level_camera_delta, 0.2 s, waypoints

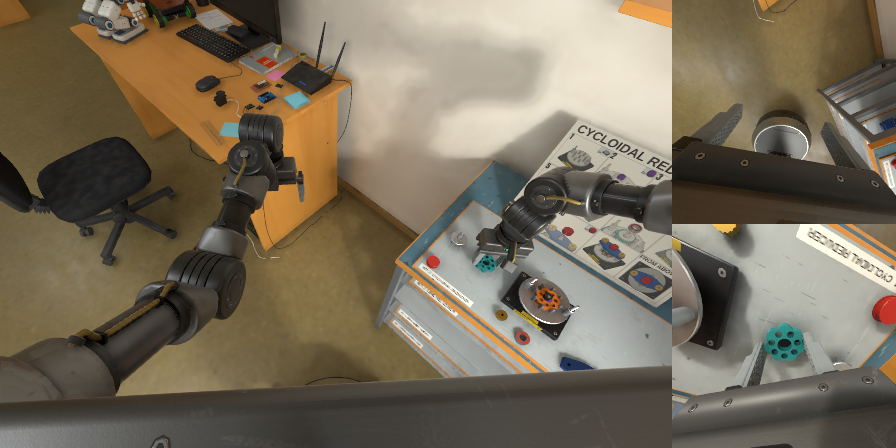R 404 735 367, 0 100 0, -99 0 14, 52. L -150 621 494, 0 100 0, 100 0 5, 110. Base. Camera 769, 0 83 55, 100 0 0

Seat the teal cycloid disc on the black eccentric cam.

R509465489500496500490 L500500500
